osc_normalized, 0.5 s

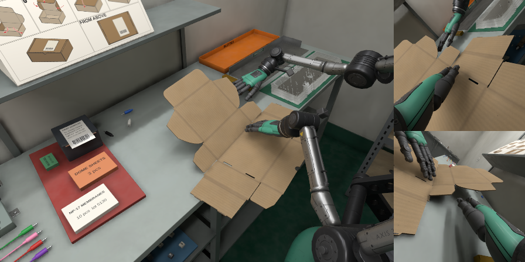R 603 -278 787, 12 27 -96, 42 86 29, 35, tips 57 99 80, 27 144 96, 5 153 102, -18 145 98, -40 123 85. L 412 -81 795, 1 -1 -100, -88 48 -1, 27, tips 55 -104 74, 27 -143 97, 5 -149 107, -18 -145 97, -40 -123 85. Base. Camera 242 603 1470, 43 -61 -67, -83 -55 -3

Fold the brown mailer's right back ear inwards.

[-0.364, -0.380, 0.023, -0.204, 0.095, 0.018, 0.38, -0.006, 0.017, -0.025, 0.000, 0.000, 0.000, 0.000, 0.000, 0.000, 0.000, 0.000, 0.000, 0.000, 0.000, 0.000, 0.012, 0.442, 0.113, 0.002, 0.003, -0.058, 0.43, 0.000, 0.000, 0.000, 0.000, 0.000, 0.000, 0.006, -0.049, -0.044, 0.000, 0.000, 0.000, 0.000, 0.000, 0.000, 0.000, 0.000, 0.000]
